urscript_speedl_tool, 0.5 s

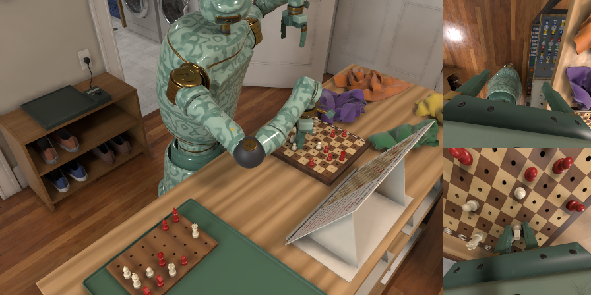R 250 817 1005, 0 100 0, 0 0 -100, 24. L 294 684 1559, 0 100 0, 56 -1 -83, 110. Base. Camera 1630, -2 64 77, 100 3 0

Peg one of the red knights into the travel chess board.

speedl(in_tool([-0.031, 0.036, -0.082, 0.00, 0.00, 0.06]), a=5) # right
rq_move(199) # right
speedl(in_tool([0.000, 0.000, 0.000, 0.00, 0.00, 0.00]), a=5) # left
rq_move(0) # left
set_base([0.000, 0.000, 0.000])
